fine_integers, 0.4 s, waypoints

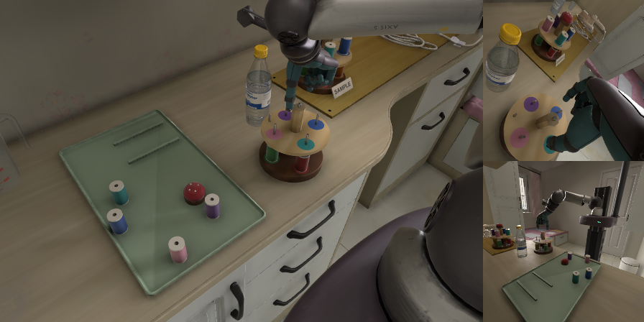R 475 -225 190, 0 0 -100, 26 -97 0, 47, tips 15 3 124, 15 86 125, 6 44 75, -10 40 66, -21 39 59. Base. Camera 80 247 613, 54 -43 -72, -61 -79 2
47539,-22545,18982,-31119,-4088,-9,4659,1479,308,12431,1486,8565,12540,633,4368,7473,-990,3998,6586,-2107,3938,5925,0,0,0

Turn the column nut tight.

47526,-22511,18708,-31038,-4824,-117,2476,1502,2050,12453,1510,7270,12558,636,4367,7461,-992,3999,6583,-2165,3944,5861,-15,11,0
